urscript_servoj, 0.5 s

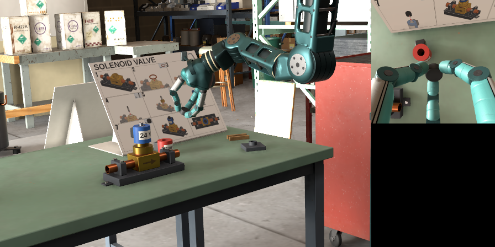R joints 21 0 103 48 -57 103, 527 -79 134, 52 -7 -85, -69 -63 -36, 21, tips 0 -17 152, 16 10 152, -18 10 152. Torso joints 845. Base. Camera -461 1349 444, 56 -81 -20, -83 -56 -5
servoj([0.3656, 0.0039, 1.8021, 0.8386, -1.0009, 1.7892])
rq_move(219)
set_thumb([0.000, -0.017, 0.152])
set_index([0.016, 0.010, 0.152])
set_middle([-0.018, 0.010, 0.152])
set_torso([0.845])
set_base([0.000, 0.000, 0.0000])

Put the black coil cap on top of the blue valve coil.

servoj([0.1328, 0.0057, 1.9290, 0.6965, -1.1135, 1.9509])
rq_move(244)
set_thumb([0.000, -0.008, 0.148])
set_index([0.006, 0.004, 0.147])
set_middle([-0.006, 0.004, 0.147])
set_base([0.000, 0.000, 0.0003])
